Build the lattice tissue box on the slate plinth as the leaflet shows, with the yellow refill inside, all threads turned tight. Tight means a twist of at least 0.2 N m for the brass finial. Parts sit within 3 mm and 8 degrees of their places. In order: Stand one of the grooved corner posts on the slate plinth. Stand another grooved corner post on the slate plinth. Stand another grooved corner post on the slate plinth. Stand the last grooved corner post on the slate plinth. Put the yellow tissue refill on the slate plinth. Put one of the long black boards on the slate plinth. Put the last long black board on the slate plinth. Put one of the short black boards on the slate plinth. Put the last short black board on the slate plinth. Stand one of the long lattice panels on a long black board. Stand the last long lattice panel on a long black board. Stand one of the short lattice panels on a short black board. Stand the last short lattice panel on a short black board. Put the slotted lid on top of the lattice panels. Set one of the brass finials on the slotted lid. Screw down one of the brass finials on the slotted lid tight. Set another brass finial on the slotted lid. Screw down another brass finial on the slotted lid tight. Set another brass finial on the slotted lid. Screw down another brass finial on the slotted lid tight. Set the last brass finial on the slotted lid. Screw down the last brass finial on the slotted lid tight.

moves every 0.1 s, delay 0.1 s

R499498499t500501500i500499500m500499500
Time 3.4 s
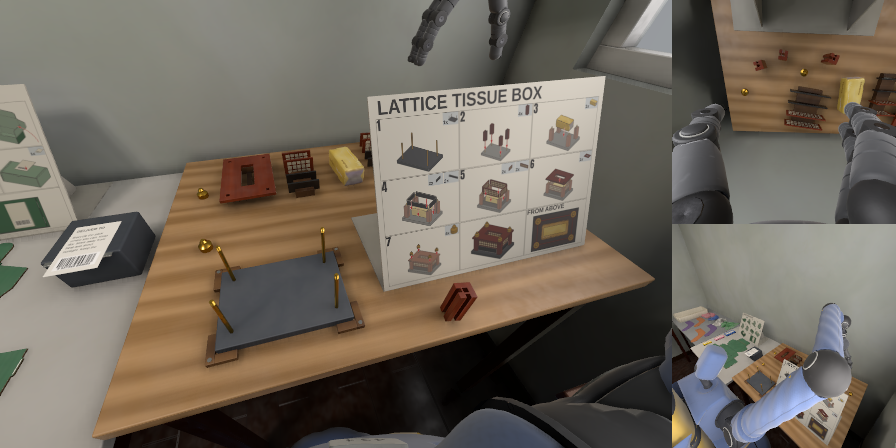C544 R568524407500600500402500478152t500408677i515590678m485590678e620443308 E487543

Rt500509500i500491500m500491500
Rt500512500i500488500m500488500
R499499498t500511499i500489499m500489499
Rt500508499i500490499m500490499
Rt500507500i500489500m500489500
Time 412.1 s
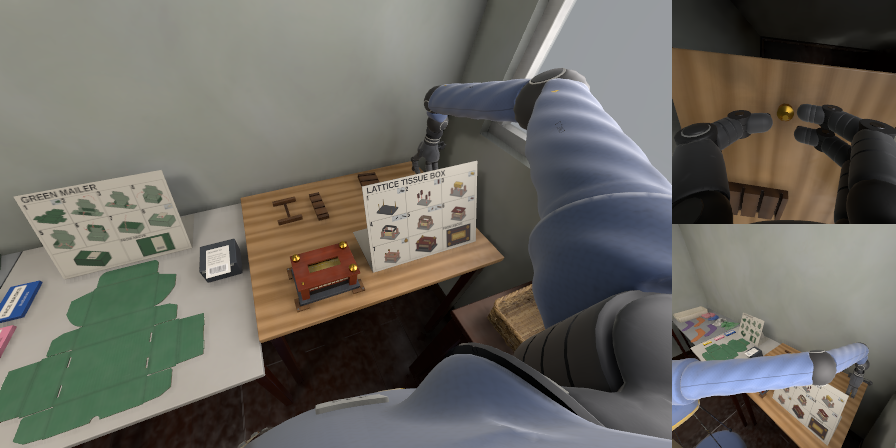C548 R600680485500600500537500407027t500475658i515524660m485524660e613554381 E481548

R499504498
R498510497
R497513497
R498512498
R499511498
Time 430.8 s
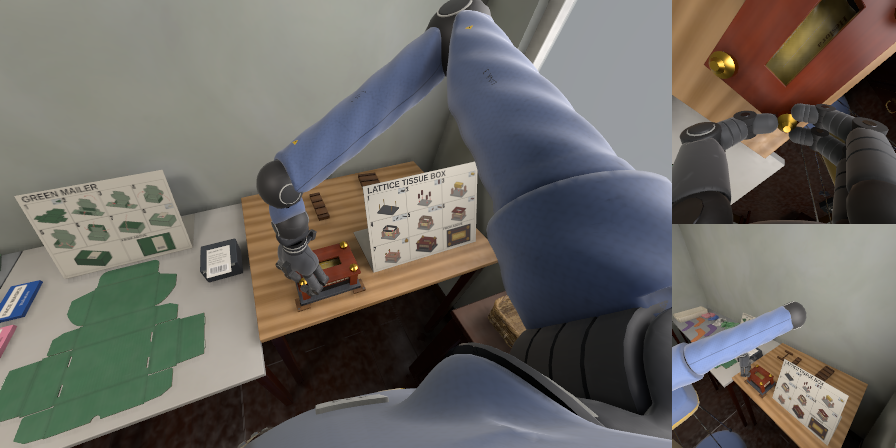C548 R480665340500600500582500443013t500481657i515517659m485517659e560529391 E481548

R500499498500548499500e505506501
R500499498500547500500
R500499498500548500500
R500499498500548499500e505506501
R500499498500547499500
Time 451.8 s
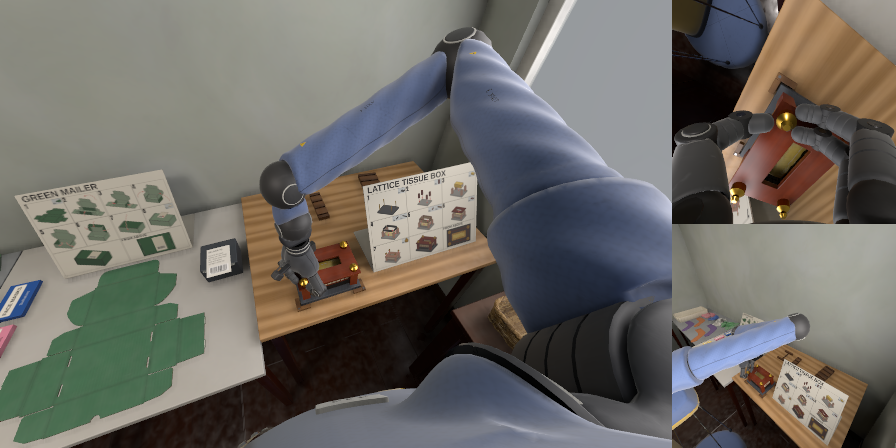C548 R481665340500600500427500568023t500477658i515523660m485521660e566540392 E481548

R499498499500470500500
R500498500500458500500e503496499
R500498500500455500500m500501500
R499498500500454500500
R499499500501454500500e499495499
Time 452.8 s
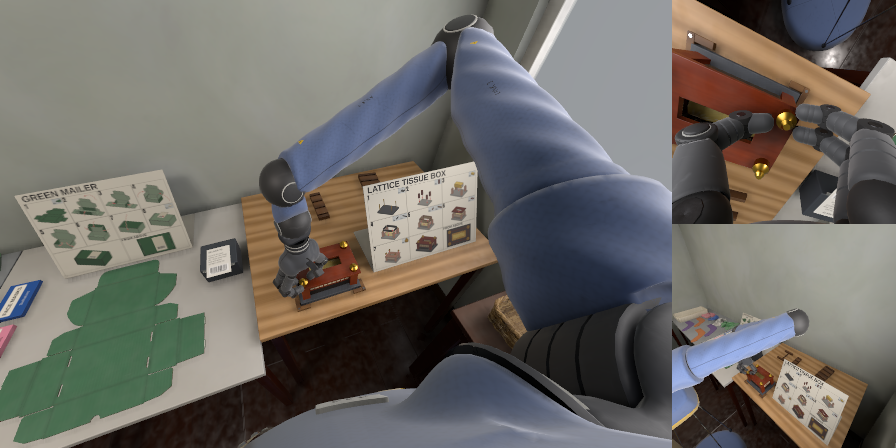C548 R481664341500600500437500422024t500476659i515523660m485522660e564535392 E481548

R498499498500454500500e498495499
R498499498501455500500
R498499498501454500500
R499499499500454500500e500495499
R499498499500455500500
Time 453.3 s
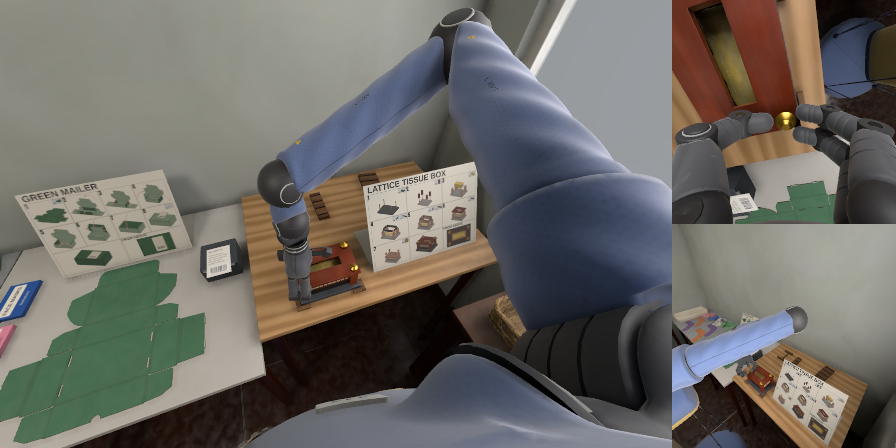C548 R480664341500600500512500401024t500476659i515523660m485522660e562533392 E481548

R498498498500454500500
R499499497500454500500e499496499
R499499497500454500500
R499499497500454500500
R499499498500454500500e500495499
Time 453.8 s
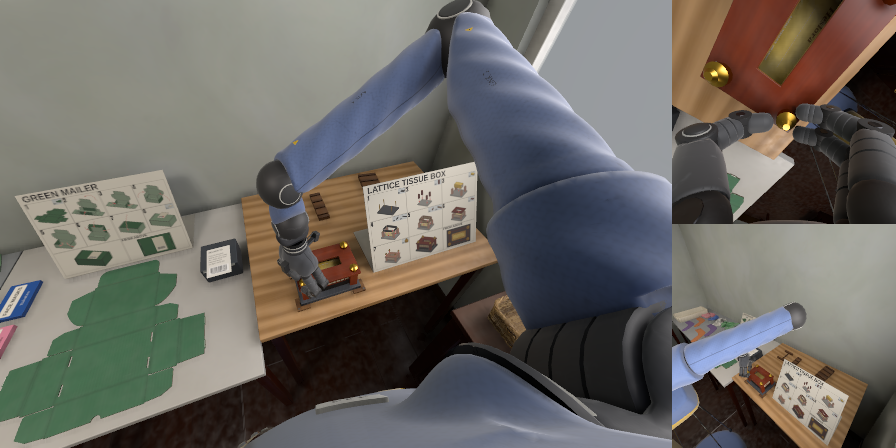C548 R480664340500600500584500446024t500476659i515523660m485522660e560530391 E481548

R499499498500454500500
R499499497500454500500
R500499497500454501500e502495499
R501499498500455501500
R501498498501455500500
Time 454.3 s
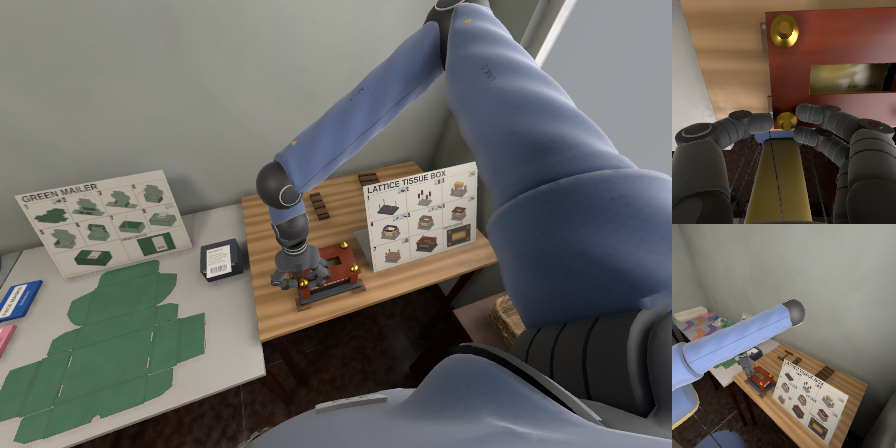C548 R480664339500600500595500532024t500476659i515523660m485522660e558526391 E481548

R500499498501454500500e499495499
R500499499500454500500
R501499499500454500500
R501499499500454500500e502495499
R501498499500454500500
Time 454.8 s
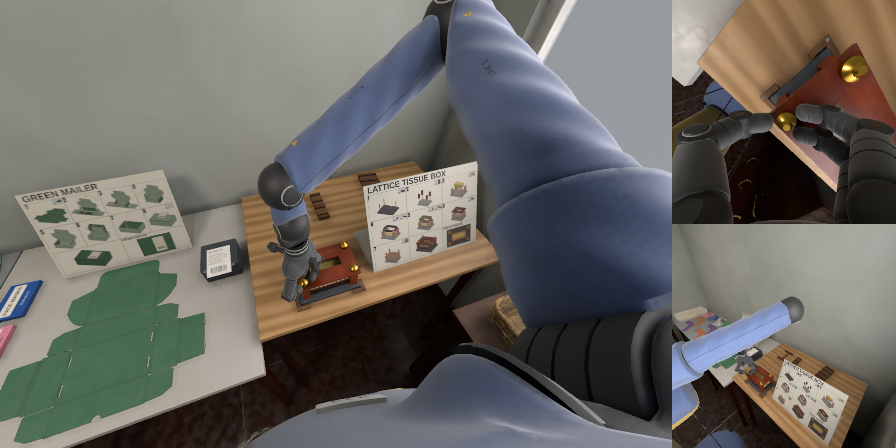C548 R481665339500600500535500594024t500476659i515523660m485522660e557524390 E481548

R500498498500454500500
R500499499500458500500e502496499
R500499499500474500500
hold
hold
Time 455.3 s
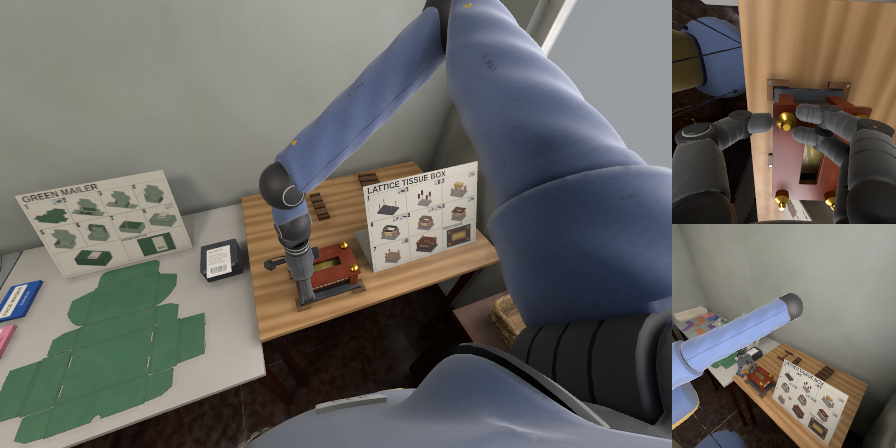C548 R481664339500600500468500595024t500476659i515523660m485522660e556520390 E481548

hold
R500500499t500505500i500495500m500495500
hold
R499500498t500505500i500495500m500495500
Rt500503500i500500499m500495500
Rt500499499i500499499m500499499
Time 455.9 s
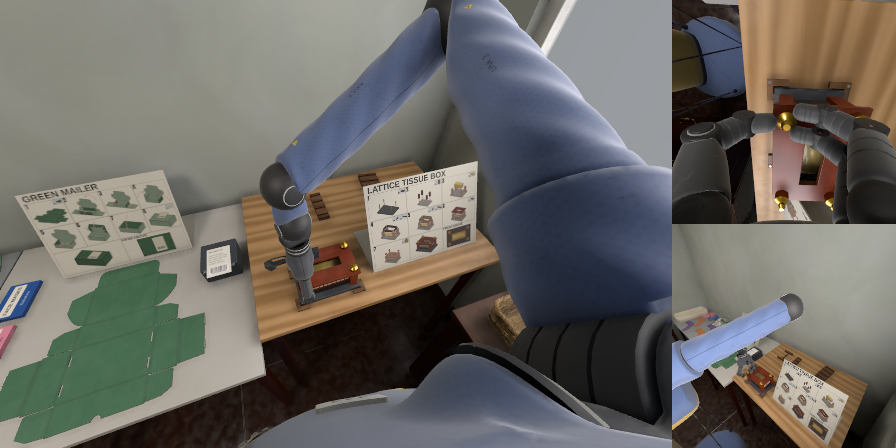C548 R481665339500600500469500595016t500480659i515520661m485518660e556521390 E481548

R500499499500503499500t500505496i500493497m500494497
R499499498500520499500t500512492i500487494m500489493
R498499498500537500500t500513493i500487494m500488494
R498499498501545500500t500513492i500487493m500487493e505506502
R498499498500547500500t500514492i500485493m500486493
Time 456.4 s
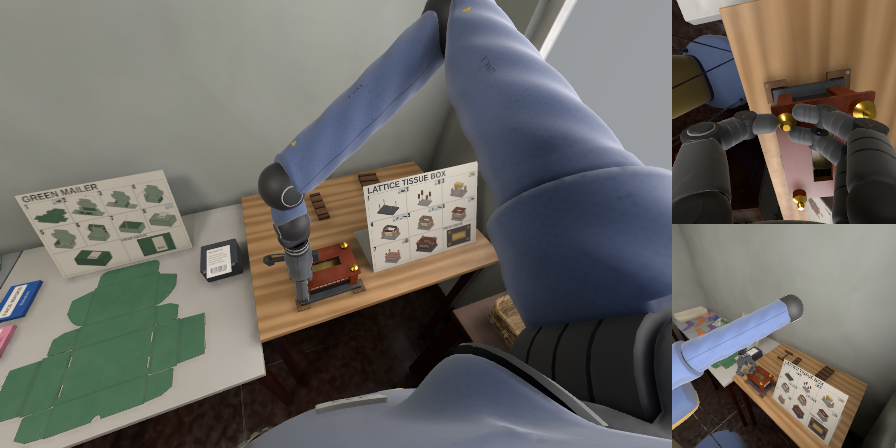C548 R481665339500600500497500600014t500482657i515519660m485517660e557522390 E481548

R498499498500547500500t500515491i500485492m500486492e505506501
R498499499500547500500
R498499499500547500500
R498499499500546500500e507507502
R499499499500546500500
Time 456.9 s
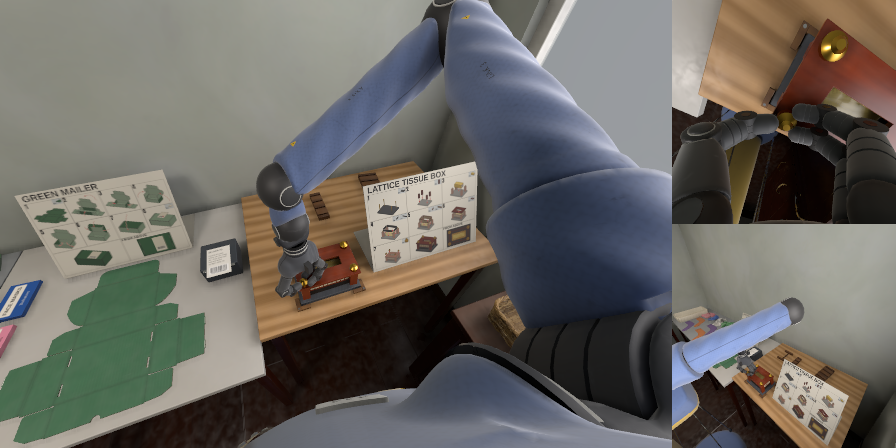C548 R480665339500600501577499564013t500482657i515519660m485516660e557525391 E481548

R499499500500546500500e508506501
R499498500500546500500
R499498500500547501500
R500498500500547501500e511507501
R500498500500546500500
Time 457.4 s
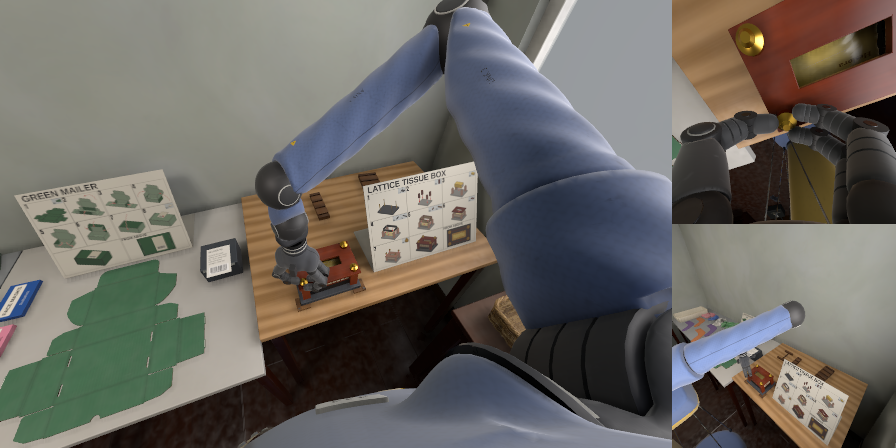C548 R480664340500600500598500480013t500482657i515519660m485516660e559529391 E481548

R500499500500546500500
R500498500501547500500e508506501
R501498500501546500500
R501498499500537500500e507504500
R500498499500519500500
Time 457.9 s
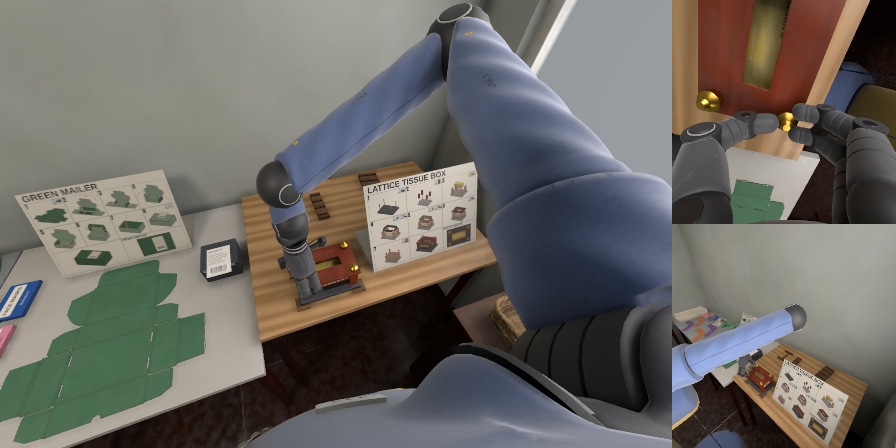C548 R480665340500600500545500411013t500482657i515519660m485516660e561532392 E481548

hold
Rt500514492i500484491m500485491
hold
R500498499501509500500
R501498499501528500500
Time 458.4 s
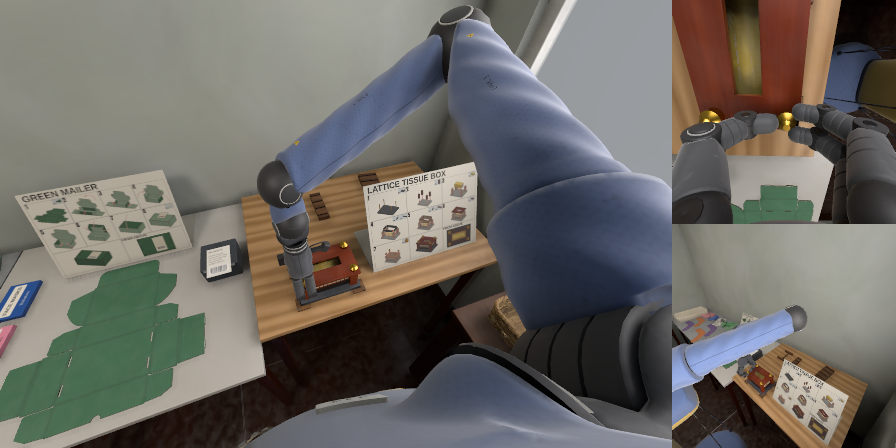C548 R480665340500600500530500405013t500482657i515518660m485516660e562532392 E481548

R501498499500542500500e507505500
R501498499500547500500
R501498499501548500500
R501498498501548500500e505505500
R501498498500547500500
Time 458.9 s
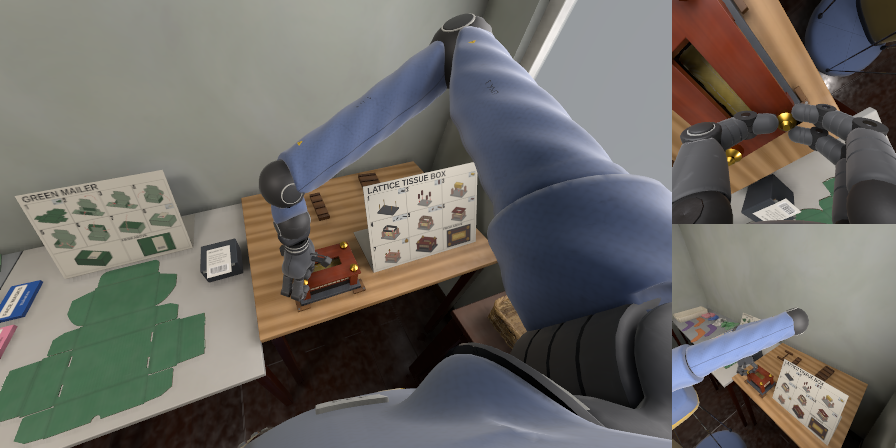C548 R481665341500600500458500409013t500482657i515518660m485517660e564535392 E481548

R501499498500547499500
R500499499500548499500t500514493i500487492m500482490e503505500
R499499500501542500500t500516492m500478488
R499499501501524500500
Ri500494498m500477487
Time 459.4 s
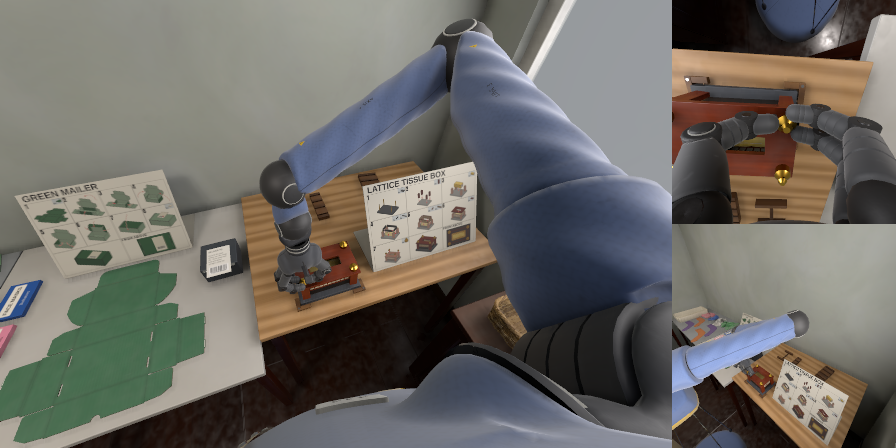C548 R481664340500600500403500474010t500483657i515511657m485520661e565537393 E481548

hold
hold
Rt500510496i500497499m500484492
R498501502500501500500t500502499i500499500m500496498
Rt500499500i500501500m500501500
Rt500497500i500503500m500502500
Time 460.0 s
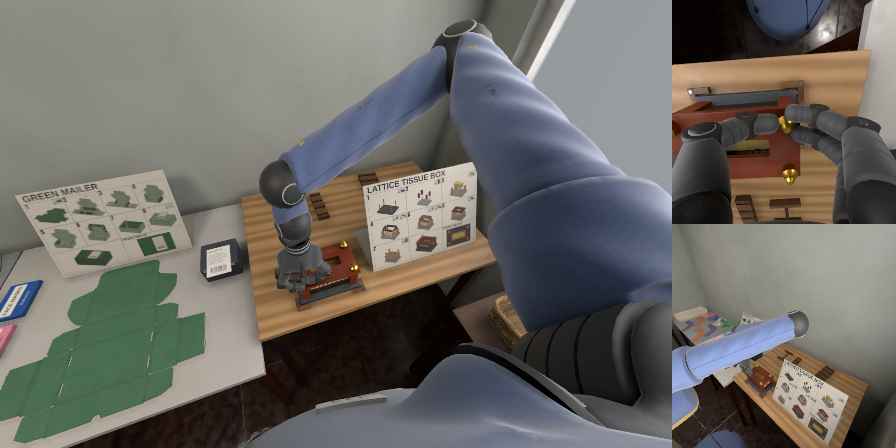C548 R481664340500600500402500480010t500483657i515510657m485520662e565537393 E481548

Rt500496500i500504500m500504500
R499500502t500494501i500509501m500505500
Rt500493501i500515504m500506500
Rt500496501i500517505m500505499
Rt500498501i500517505m500504499
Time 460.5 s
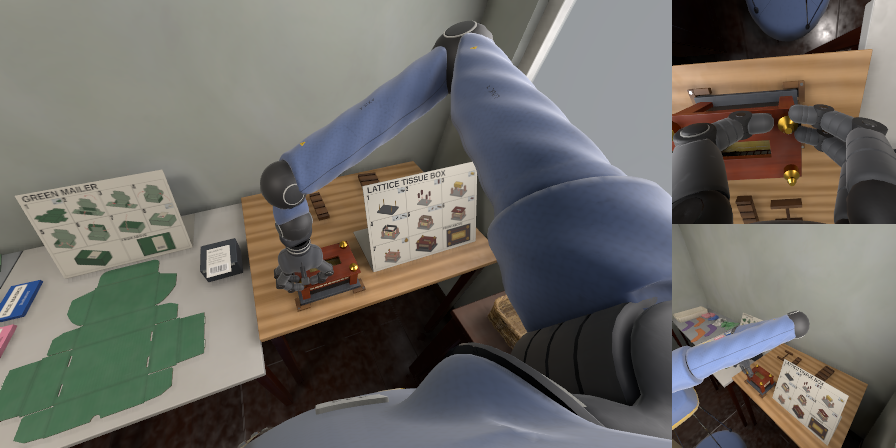C548 R482664340500600500402500480024t500475658i515518657m485526661e565537393 E481548

Ri500507502m500500499
Ri500499500m500498500
Ri500496500
R499497498i500496500m500498500
R499492499
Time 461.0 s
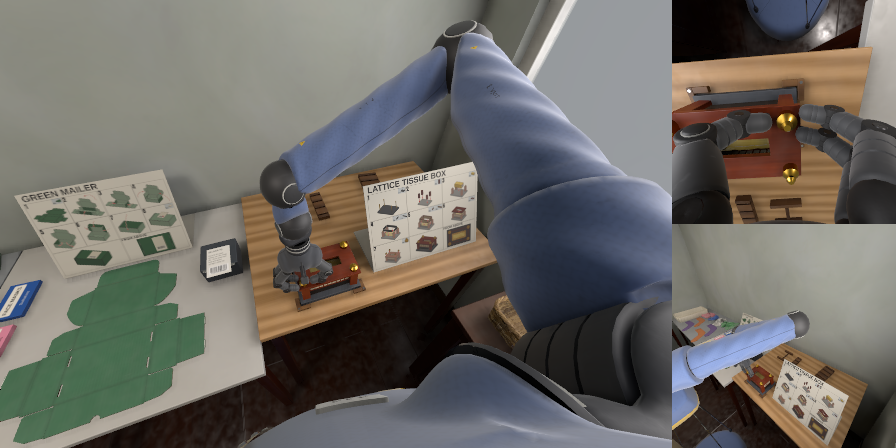C548 R481664340500600500402500480029t500474658i515526660m485526660e565537392 E481548

R499487499m500499500
R499483499
R500481499
R501478499e508483497
R504474502e514480496
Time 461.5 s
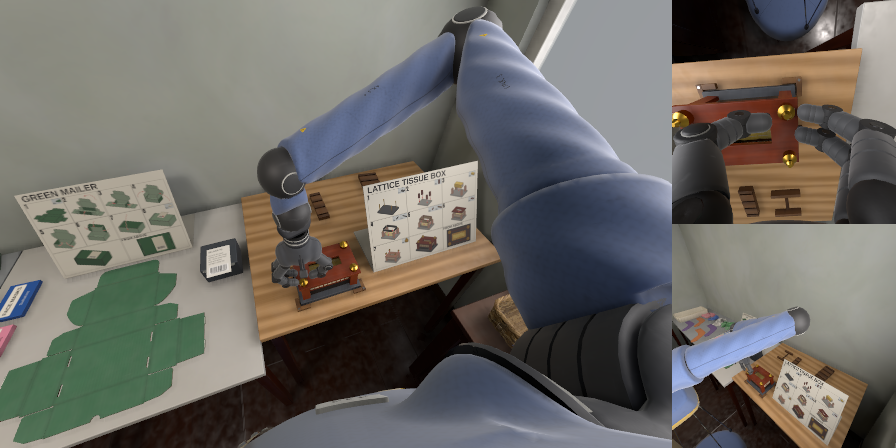C548 R481656340500600500402500480028t500474659i515525660m485525660e566532391 E481548

R512468507e527477493
R521463513e542475490
R528459518e550473485
R531457521e556473482
R532456521e557476479
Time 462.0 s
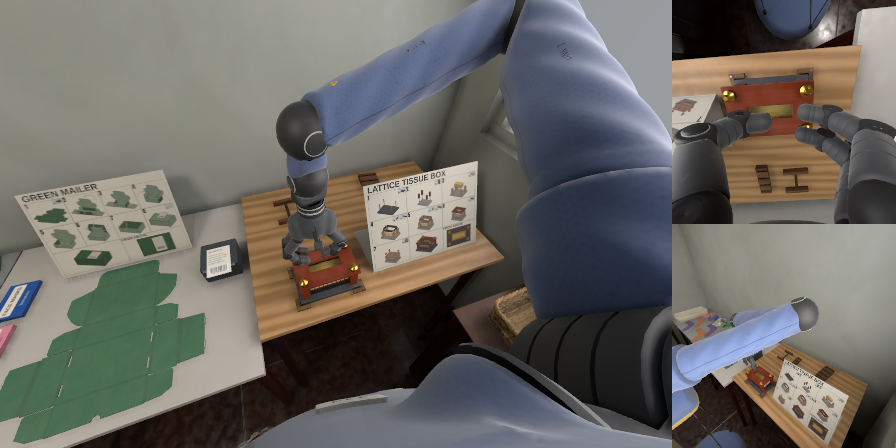C548 R492637348499600501402499480028t500474659i515525660m485525660e583518387 E481548

R533456521e556478476
R532457521
R530458521e546481474
R526464518e536471472
R521471514e525466473
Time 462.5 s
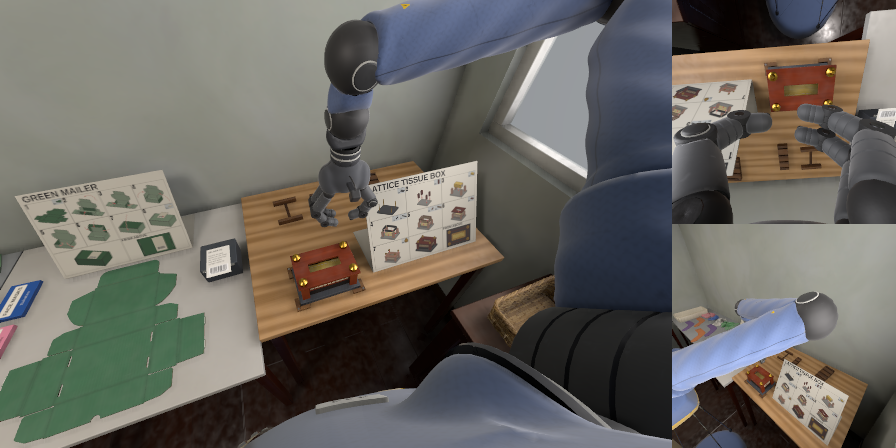C548 R510614360499600500402499480028t500474659i515525660m485525660e612505373 E481548

R514478510e516470477
R509486506e509479484
Re505490492
hold
R500499499
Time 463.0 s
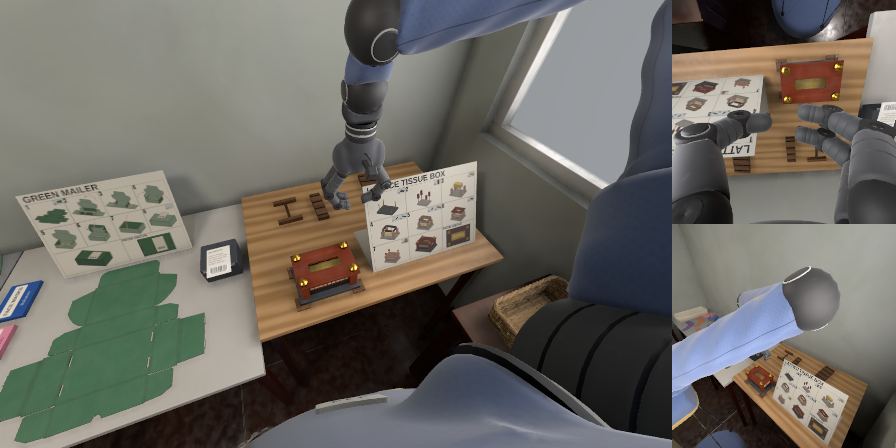C548 R516606364500600500402500480028t500474659i515525660m485525660e620491363 E481548

hold
R499498498
hold
hold
hold
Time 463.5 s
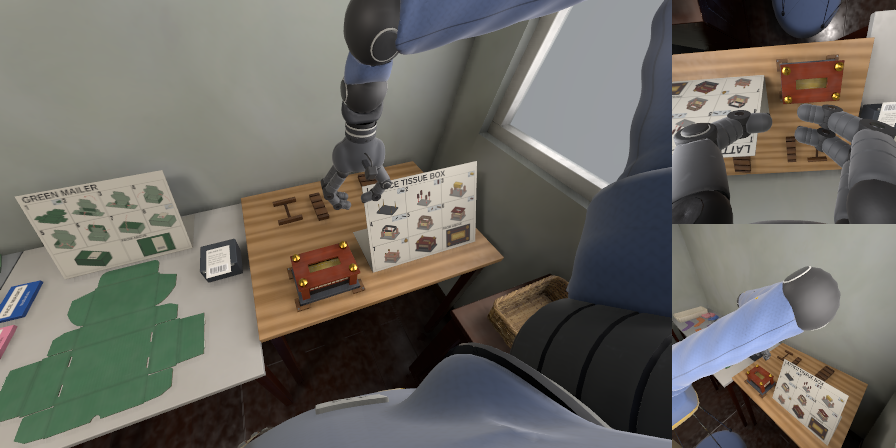C548 R516606364500600500402500480028t500474659i515525660m485525660e620491363 E481548

hold
hold
hold
hold
hold
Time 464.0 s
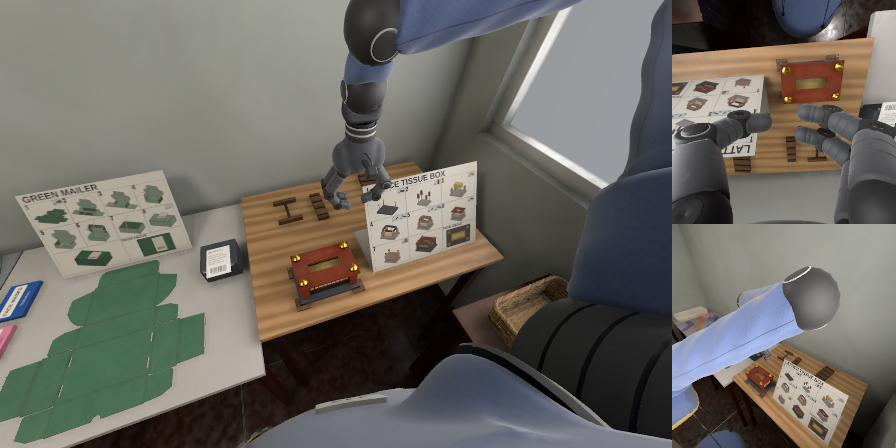C548 R516606364500600500402500480028t500474659i515525660m485525660e620491363 E481548

hold
hold
hold
hold
hold
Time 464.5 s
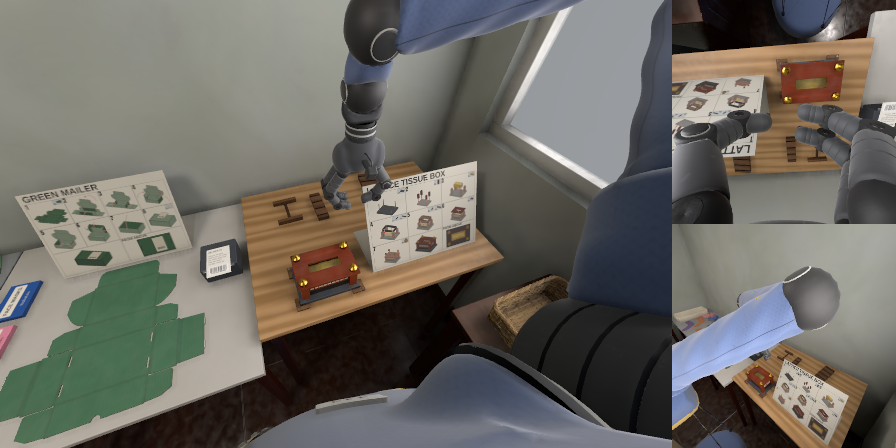C548 R516606364500600500402500480028t500474659i515525660m485525660e620491363 E481548

done
